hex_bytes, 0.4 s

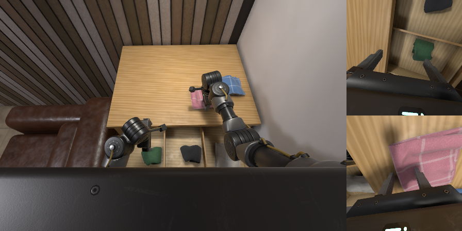R 185 738 463, 6 100 0, -10 0 99, 53. L -113 686 254, 7 96 26, 2 26 -96, 110. Base. Head 0 62. Camera 1578, 0 88 47, 100 0 0

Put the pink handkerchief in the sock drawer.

80880484180080080084C80080080080080080000B800800800800800
